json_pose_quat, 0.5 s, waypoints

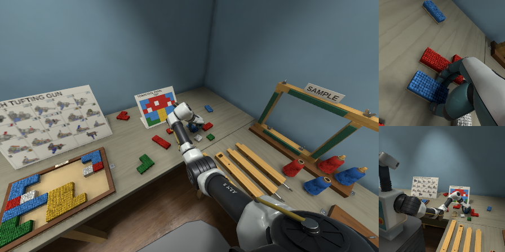R 627 -349 22, 0 0 -100, 21 -98 0, 36, tips 15 19 125, 24 70 126, 6 70 126, -10 40 66, -21 39 60. Base. Head -26 38. Camera 124 -41 600, 64 -34 -69, -43 -90 5
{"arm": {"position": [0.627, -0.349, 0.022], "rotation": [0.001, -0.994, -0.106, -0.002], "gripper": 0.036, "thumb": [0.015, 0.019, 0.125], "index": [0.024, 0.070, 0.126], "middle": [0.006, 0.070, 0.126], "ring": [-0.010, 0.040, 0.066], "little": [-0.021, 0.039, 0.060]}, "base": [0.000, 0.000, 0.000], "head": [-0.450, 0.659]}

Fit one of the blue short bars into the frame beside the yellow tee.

{"arm": {"position": [0.626, -0.346, 0.054], "rotation": [0.002, -0.993, -0.115, -0.001], "gripper": 0.019, "thumb": [0.017, 0.038, 0.121], "index": [0.023, 0.064, 0.124], "middle": [0.006, 0.063, 0.123], "ring": [-0.010, 0.040, 0.061], "little": [-0.020, 0.039, 0.055]}}
